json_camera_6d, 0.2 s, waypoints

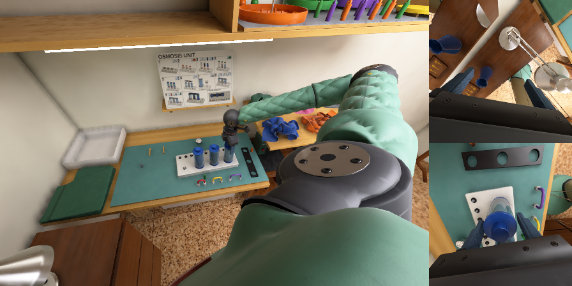R 84 26 922, 0 69 72, 31 69 -66, 69. L -644 305 157, 0 69 72, 73 -49 47, 110. Base. Head -43 46. Camera 839, 0 -69 -73
{"right": {"position": [0.084, 0.026, 0.922], "rotation": [0.952, -0.220, 0.215, 0.307, 0.690, -0.655], "gripper": 0.069}, "left": {"position": [-0.644, 0.305, 0.157], "rotation": [-0.681, -0.530, 0.505, 0.732, -0.494, 0.469], "gripper": 0.110}, "base": [0.000, 0.000, 0.000], "head": [-0.746, 0.808]}

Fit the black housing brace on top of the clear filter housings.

{"right": {"position": [0.084, 0.022, 0.918], "rotation": [0.952, -0.218, 0.213, 0.305, 0.690, -0.656], "gripper": 0.069}, "left": {"position": [-0.644, 0.305, 0.157], "rotation": [-0.681, -0.530, 0.505, 0.732, -0.495, 0.468], "gripper": 0.110}, "base": [0.000, 0.000, 0.000], "head": [-0.744, 0.807]}
